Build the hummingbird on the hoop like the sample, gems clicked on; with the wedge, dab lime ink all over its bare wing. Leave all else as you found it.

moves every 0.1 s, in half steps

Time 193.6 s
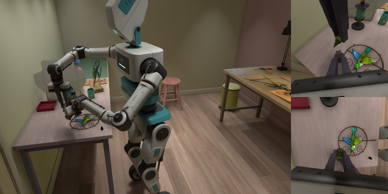C525 R359662555505599515600496497024e375587618 L364674544443566548565500576012e464636469

R498496486548500501500 L484494484
R500498488538500503500
R502498494520498502500
R500500500506498500500
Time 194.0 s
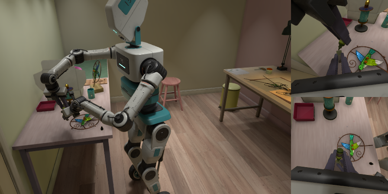C525 R359661553504591542600497496024e378587596 L362673542440564548563500578012e464636468

R498500502 L500500502
hold
hold
R500500498500500500504
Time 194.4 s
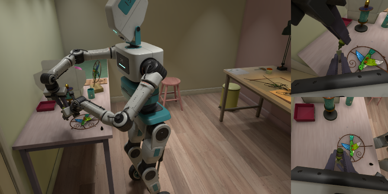C525 R359661553504590542600497496024e379588595 L362673542440564548563500578012e464636468

hold
hold
hold
hold
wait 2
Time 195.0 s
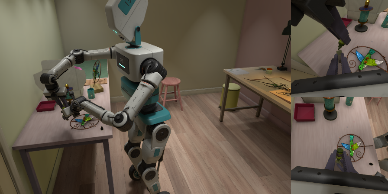C525 R359661553504590542600497496024e379588595 L362673542440564548563500578012e464636468

hold
hold
hold
hold
hold
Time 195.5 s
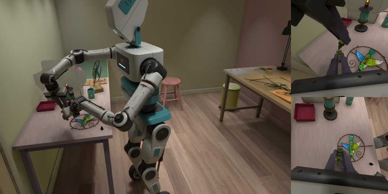C525 R359661553504590542600497496024e379588595 L362673542440564548563500578012e464636468

hold
hold
hold
R500502504484500500507
R500504506466500501500
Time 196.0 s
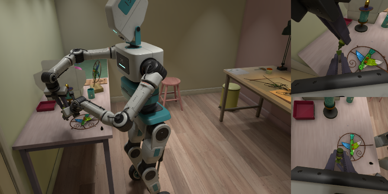C525 R359662553504594535600497497024e378587599 L362674542440564548563500578012e464636468

R500504510452502501500
R500502512446502499500e488500640 L502500502
R502502514442500497500e502508648 L514506512498502498500
R502502518442500499500 L530510530494506494500
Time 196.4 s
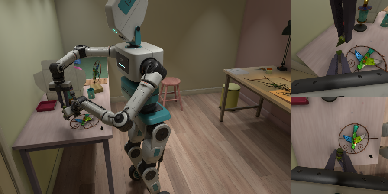C525 R359662556503600494600497498024e375587628 L364675544442566548564500577012e465636469

R502500518452500499500 L553518551484516488500
R500498516464500499500 L571522567476524482500
R500500508480500500500 L585528577474528478500
L591530579474530476500e453482537
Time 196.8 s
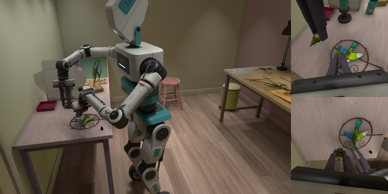C525 R359662559503596472600497498024e381591649 L380680559460580544577503564012e459635473

R500500500 L585528573478530478500e455482541
L573524563482526482500
L547528543490516488500
L522532520
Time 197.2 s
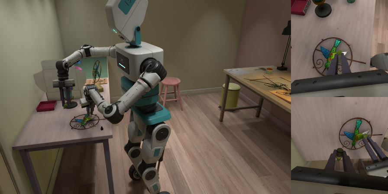C525 R359662559503596472600497498024e381591649 L393686571476589540586500551012e452633482

L508534506
L502530502
L500518500
hold
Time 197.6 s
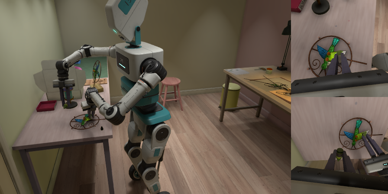C525 R359662559503596472600497498024e381591649 L394691571476588540586500551012e453635483

L500490498
L500480496
L506482486
L514494476
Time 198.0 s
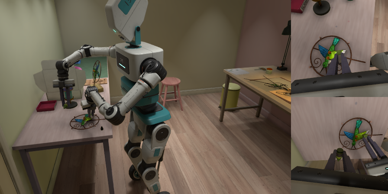C525 R359662559503596472600497498024e381591649 L395688569476588540586500551012e453635481

L512510482
L504522494
L500518500
L500504500
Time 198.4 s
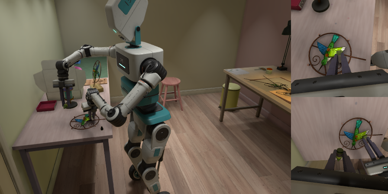C525 R359662559503596472600497498024e381591649 L396691567476588540586500551012e455636479

L500490500
L502480502
L506482516
L512494526
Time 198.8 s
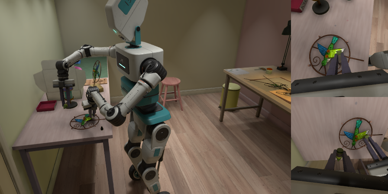C525 R359662559503596472600497498024e381591649 L397688570476588540586500551012e455635480

L510510520
L504522508
L500518500
L500504500
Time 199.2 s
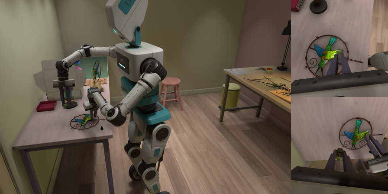C525 R359662559503596472600497498024e381591649 L398691571476588540586500551012e455637482

L500490500
L500480502
L506484512
L510494522
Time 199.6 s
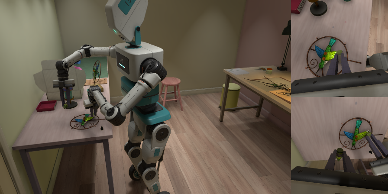C525 R359662559503596472600497498024e381591649 L399688573476588540586500551012e454636482

L508510518
L502522506
L500518500
L500504500
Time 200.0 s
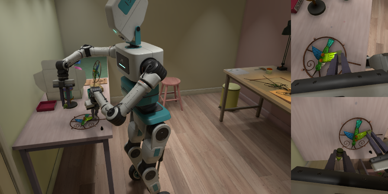C525 R359662559503596472600497498024e381591649 L399691575476588540586500551012e454637484

L500486500
L498470500
L494454506
L492444514
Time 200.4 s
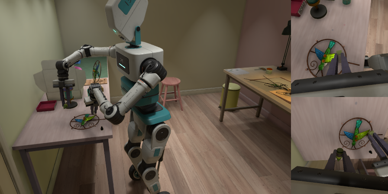C525 R359662559503596472600497498024e381591649 L399683575476588540586500551012e452635484

L492452516
L494468512
L496484508
L498494504
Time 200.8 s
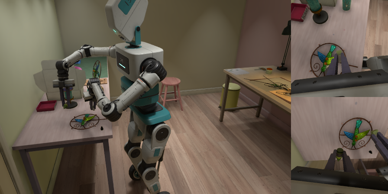C525 R359662559503596472600497498024e381591649 L397677578476589540586500551012e449632486

hold
hold
R504506504494490496500 L498504478500504500500
R510512506486478490500 L495506454502510500500
R516518508474464484500 L491508426504520500500
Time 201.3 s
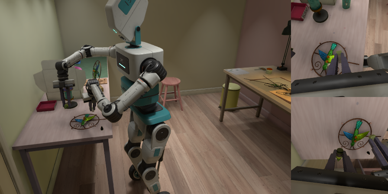C525 R360663560509594468600493506024e382593651 L397678573478588541588500548012e451632482

R518520510464454481500 L489512402508528502500
R518520512458452483500 L488514386510532502500
R520518514456452485500 L488514382510534502500
R520518514454454487500 L488514386510534504500
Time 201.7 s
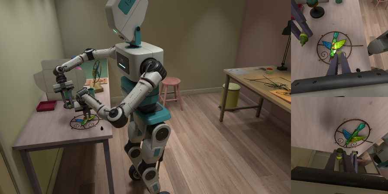C525 R364667562535579450589488543024e385601656 L394680549488585551596498526012e460629466

R518516512452458487500 L488520398510530506500
R516512510460468491500 L491532426506520504500
R512510510472478496500 L497542454502510502500
R506506506486488500500 L498546478
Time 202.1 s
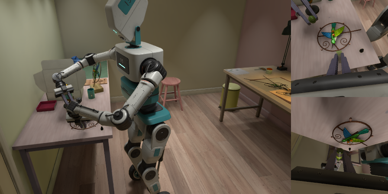C525 R368670565553560440576499566024e386609653 L392687532494582557599500511012e465630462

L498546492
L500538498
L500528500e500504504
L500514500
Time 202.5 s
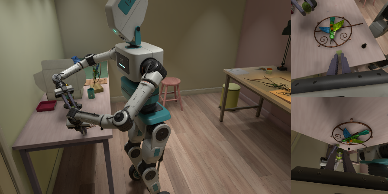C525 R368671565554559440574501567024e386610653 L392695531494582557599500511012e465632464

L500504500
hold
hold
L500500500500500500517
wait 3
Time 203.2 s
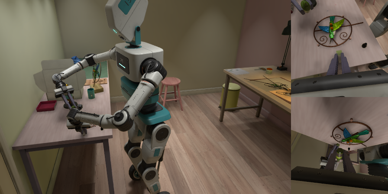C525 R368671565554559440574500567024e386610653 L392696531494582557599500511012e465632464

hold
hold
L500488502
L502470502
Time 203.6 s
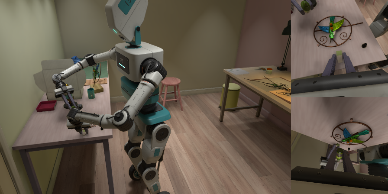C525 R368671565554559440574500567024e386610653 L392695531494582557599500511029e465632464

L508460504496490492500
L522468510492472480500
L530482512486458472500
L532494512484448468500
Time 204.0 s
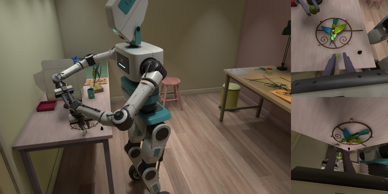C525 R368671565554559440574500567024e386610653 L396688533494586551595489529029e465629461

L532500512483442466500
L530502512482440468500
L530504510482438470500
L530504510480436472500
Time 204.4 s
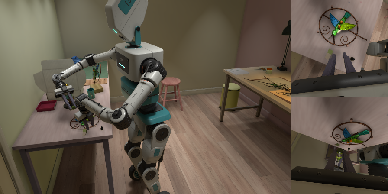C525 R368671565554559440574500567024e386610653 L403688536496593536568476570029e463629463

L532502512480436476500e480500518
L534502515480436478500
L534502513480434482500
L532502510480434484500
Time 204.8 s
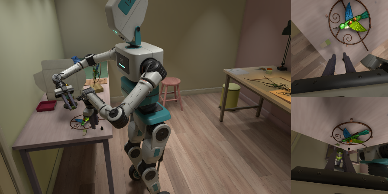C525 R368671565554559440574500567024e386610653 L410689538497598519523482596029e459630467

L528502510480434488500
L526502510480434490500
L526502510482442492500
L526502510486458496500
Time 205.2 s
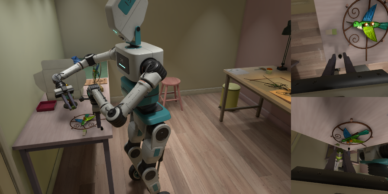C525 R368671565554559440574500567024e386610653 L416689540499600504475496597029e456634475

L520502508492474498500
hold
hold
L500500500
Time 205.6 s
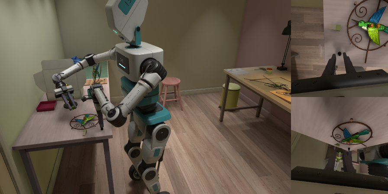C525 R368671565554559440574500567024e386610653 L418690541500600500464500593029e456635477

hold
L500506500500500500497
L502516502
L502524502
L502526500500500500497
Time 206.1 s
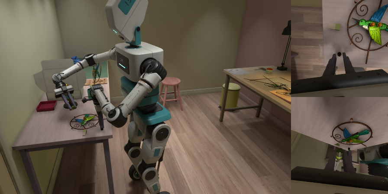C525 R368671565554559440574500567024e386610653 L419692542500600500464500593026e457636478

L502526500
L500522500
L498516500500500500497
L500508500
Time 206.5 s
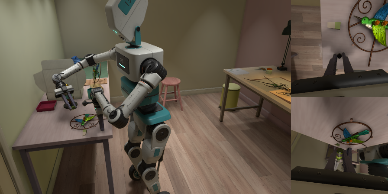C525 R368671565554559440574500567024e386610653 L419697542500600500464500593022e458638478

L502502500500500500497
hold
L500500500500500500497
hold
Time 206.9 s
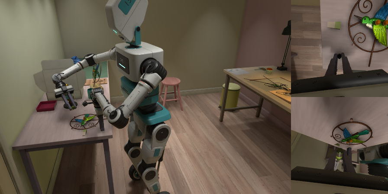C525 R368671565554559440574500567024e386610653 L419698542500600500464500593017e458638478

L500500500500500500497
hold
L500490500e494490496
L500470500
L492446502502498502500
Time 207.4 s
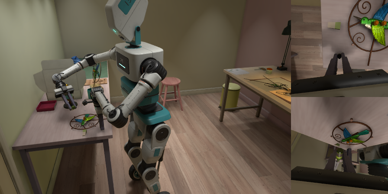C525 R368671565554559440574500567024e386610653 L419695541500600500464500593017e457636477

L480424506504494504500e472464494
L468424508510482508500e474458484
L458444513522462514500e504484474
L452464515532450518500
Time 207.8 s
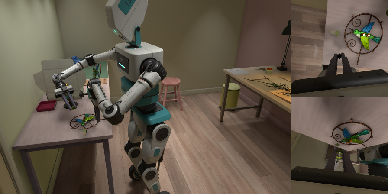C525 R368671565554559440574500567024e386610653 L412680544493599508450489586017e454630474

L450470515538448519500
L448468515540448517500
L448468513542450513500
L446468515544452511500
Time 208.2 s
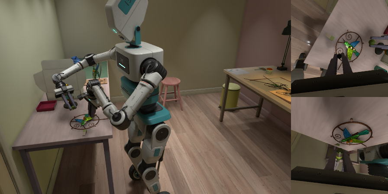C525 R368671565554559440574500567024e386610653 L401673547474591531425460553017e463636471

L444464515546452509500
L446462515548454505500
L450464513550458503500
L452468511552462501500e540536511
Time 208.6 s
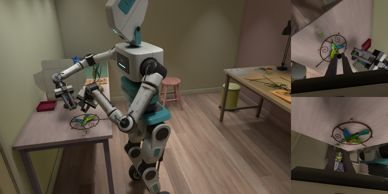C525 R368671565554559440574500567024e386610653 L389665550457575549416447507017e471644472

L454468511554464499500e540534517
L460470509546470499500e530528522
L466474509530482500500e510518520
L476484506516492500500e498508512
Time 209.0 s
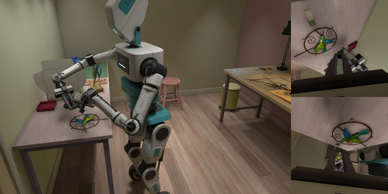C525 R368671565554559440574500567024e386610653 L380658552446558561417452472017e476650476

L490492504
hold
L500500500
hold
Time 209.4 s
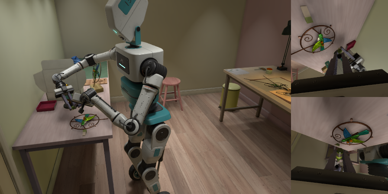C525 R368671565554559440574500567024e386610653 L379657553445556562417453470017e476650477

L496506504
L488514514
L480522524
L478524526
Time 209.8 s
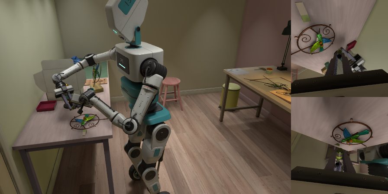C525 R368671565554559440574500567024e386610653 L376661556445556562417453470017e474650480

L478522524
L482518520
L484516518
L486514516
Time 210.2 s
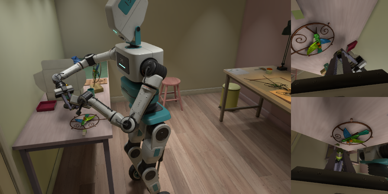C525 R368671565554559440575500567024e386610653 L372665561445556562417452470017e472651484

L490510512488512516500
L494506508463536543500
L496504504445554561500
L498504504437562565500e475458452
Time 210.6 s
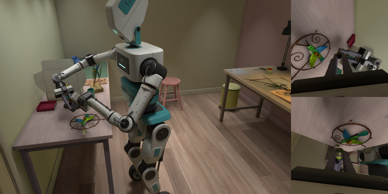C525 R367672566553560440575500567024e386610653 L371665561444555562436424510017e469648480

L500506504437562567500
L500506504437562567500
L500506504437562567500
L500506502437562567500e474450468
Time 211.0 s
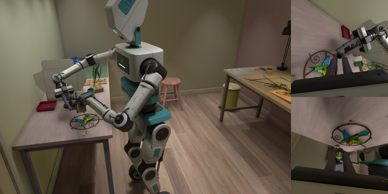C525 R367672566553560440575500566024e386610653 L371665562444555562496424564017e465639471

L500508502437560565500
L500506500437560565500
L498506500437562567500
L498506500437562567500e470442482
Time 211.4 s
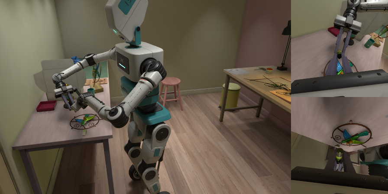C525 R367671566553560440575500566024e386610653 L371665562445555562559473576017e460628465

L496506500437560567500
L496504502437560569500
L500500502437562567500
L500500500437562567500
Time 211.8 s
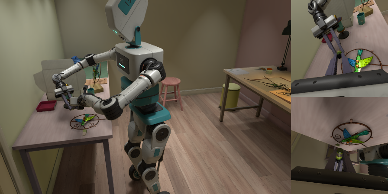C525 R367671565554559440575501567024e386610653 L371666562444556562583540538017e454615462

L500500500439560567500e470426500
L500502500439560567500
L500500502437560565500
L500500502437560565500
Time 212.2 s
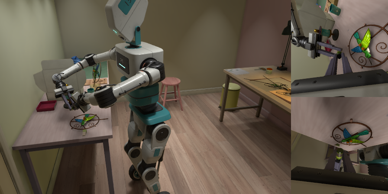C525 R368671565554559440574500567024e386610653 L371666562444556562553581475017e448600463

L500502502439560567500
L500502502439560567500
L500502500439560565500
R500498498498500498500 L500502502439560565500
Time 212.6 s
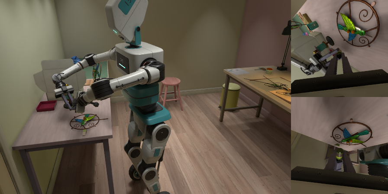C525 R368671565554559440574500567024e386610653 L371665562444555562489569428017e445592465

R500498500 L500502502439560565500
L500502502439560565500
L500502500439560565500
L500502500439560567500
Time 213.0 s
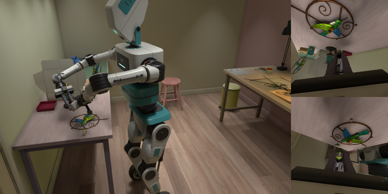C525 R368671565554559440574500567024e386610653 L371665562445556562432512428017e442585468

L500502500439560567500
L500504500439560565500
L500502500439560565500
L500502500439558565500e492478518
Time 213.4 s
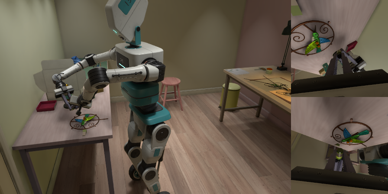C525 R368671565554559439575500567024e386610653 L371665562445556562419447475017e441580472

L500502500439558565500
L498502500439560565500
L498502500453548551512
L500502498478522524500
